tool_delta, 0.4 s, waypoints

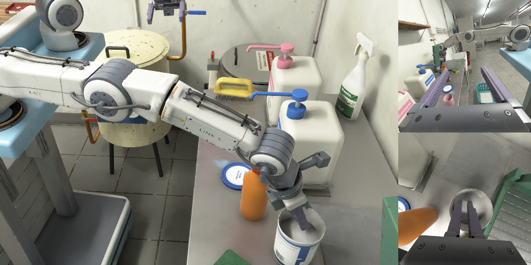R 218 642 461, 39 92 8, 26 -3 -96, 12. L -97 416 996, 1 7 -100, -100 7 -1, 80. Camera 744, 0 65 76, 100 0 0

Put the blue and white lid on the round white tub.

R532475436495509486500 L500500500
